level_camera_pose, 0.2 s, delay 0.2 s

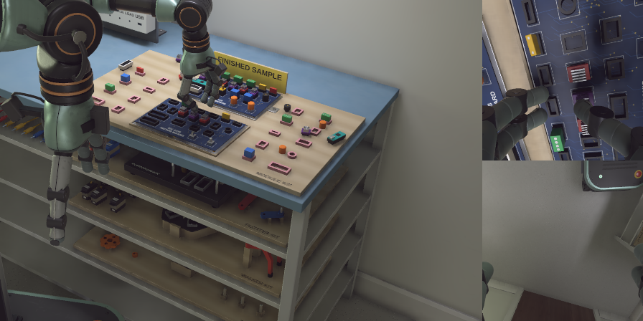R -177 515 674, 0 100 0, 13 0 99, 126, tips 0 -75 146, 12 74 147, -12 74 147. L -48 743 1352, 8 99 8, -69 11 -71, 23, tips 0 19 144, 12 -21 146, -12 -22 147. Base. Camera 1584, 4 55 83, 100 -6 0
R456629419500600500513500599126t500500500i500500500m500500500 L488686588508599508431511429023t500500500i500500500m500500500 B500500500

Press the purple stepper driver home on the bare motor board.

L488689588508599508431512429030t500507503
